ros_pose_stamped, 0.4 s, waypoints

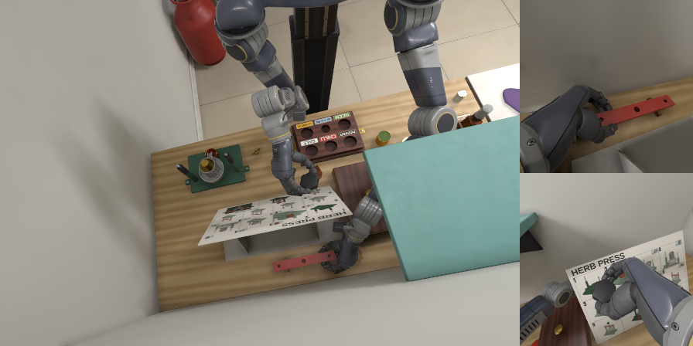R 452 -80 270, 34 62 -71, 88 -48 0, 42, tips 15 18 124, 24 74 125, 6 76 125, -10 42 56, -22 42 51. L 649 -44 26, 1 -63 -77, -99 -11 9, 24, tips 15 -27 124, 24 -66 125, 6 -67 124, -10 -40 61, -21 -39 55. Base. Camera 664 -110 999, -32 -13 -94, 5 99 -16
right_pose: {position: {x: 0.4519, y: -0.0795, z: 0.2704}, orientation: {x: -0.796, y: -0.469, z: -0.328, w: 0.196}}
right_gripper: {position: 0.0420}
right_thumb: {thumb_x: 0.0150, thumb_y: 0.0178, thumb_z: 0.1240}
right_index: {index_x: 0.0238, index_y: 0.0740, index_z: 0.1251}
right_middle: {middle_x: 0.0062, middle_y: 0.0757, middle_z: 0.1249}
right_ring: {ring_x: -0.0099, ring_y: 0.0424, ring_z: 0.0561}
right_little: {little_x: -0.0219, little_y: 0.0416, little_z: 0.0507}
left_pose: {position: {x: 0.6487, y: -0.0444, z: 0.0255}, orientation: {x: 0.713, y: -0.616, z: 0.221, w: 0.252}}
left_gripper: {position: 0.0245}
left_thumb: {thumb_x: 0.0153, thumb_y: -0.0267, thumb_z: 0.1242}
left_index: {index_x: 0.0236, index_y: -0.0657, index_z: 0.1252}
left_middle: {middle_x: 0.0055, middle_y: -0.0666, middle_z: 0.1243}
left_ring: {ring_x: -0.0097, ring_y: -0.0402, ring_z: 0.0609}
left_little: {little_x: -0.0209, little_y: -0.0393, little_z: 0.0551}
base: {forward: 0.0000, left: 0.0000, turn_left: 0.000}

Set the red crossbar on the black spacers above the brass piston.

right_pose: {position: {x: 0.4522, y: -0.0799, z: 0.2709}, orientation: {x: -0.796, y: -0.469, z: -0.328, w: 0.196}}
right_gripper: {position: 0.0275}
right_thumb: {thumb_x: 0.0165, thumb_y: 0.0387, thumb_z: 0.1193}
right_index: {index_x: 0.0227, index_y: 0.0631, index_z: 0.1231}
right_middle: {middle_x: 0.0060, middle_y: 0.0655, middle_z: 0.1220}
right_ring: {ring_x: -0.0099, ring_y: 0.0431, ring_z: 0.0561}
right_little: {little_x: -0.0214, little_y: 0.0416, little_z: 0.0509}
left_pose: {position: {x: 0.6496, y: -0.0408, z: 0.0306}, orientation: {x: 0.713, y: -0.614, z: 0.220, w: 0.257}}
left_gripper: {position: 0.0098}
left_thumb: {thumb_x: 0.0184, thumb_y: -0.0577, thumb_z: 0.1122}
left_index: {index_x: 0.0215, index_y: -0.0501, index_z: 0.1202}
left_middle: {middle_x: 0.0052, middle_y: -0.0540, middle_z: 0.1194}
left_ring: {ring_x: -0.0096, ring_y: -0.0412, ring_z: 0.0571}
left_little: {little_x: -0.0203, little_y: -0.0400, little_z: 0.0530}
base: {forward: 0.0001, left: 0.0001, turn_left: 0.000}
